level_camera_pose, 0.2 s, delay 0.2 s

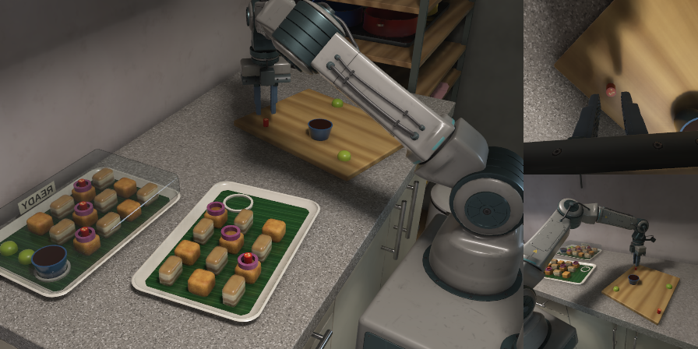R 9 618 1275, 1 100 0, 99 -1 12, 24. Camera 682, 0 53 85, 100 0 0
R502655569501600500599499512024

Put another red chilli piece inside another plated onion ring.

R502656570501600501599499512024
